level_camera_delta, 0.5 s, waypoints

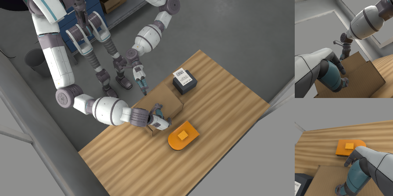R 40 1160 390, 23 67 70, 53 52 -67, 48, tips 23 11 153, 21 105 155, 9 54 93. L -81 1171 536, 31 61 -73, -24 80 56, 3, tips 22 -42 152, 24 -75 153, 9 -54 90. Base. Camera 1287, -5 92 39, 100 5 0

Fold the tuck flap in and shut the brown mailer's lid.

R497510504480500483501t496499500i500501500m500501500 L486489551498500499510t499507502i499494502m500500502 B500500500
